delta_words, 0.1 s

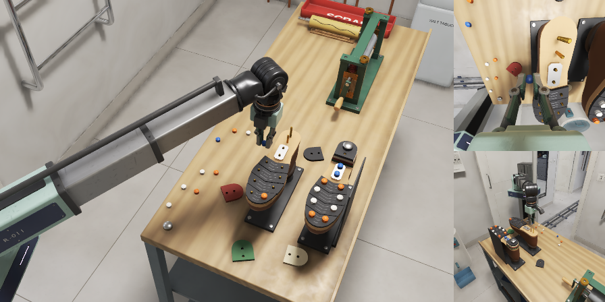R 91 1010 921, 0 100 0, 90 0 -44, 14. Base. Camera 1210, -1 75 66, 100 1 0

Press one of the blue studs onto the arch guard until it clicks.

R right 36 up 10 near 33 tipaway 0 close 14 B500500500
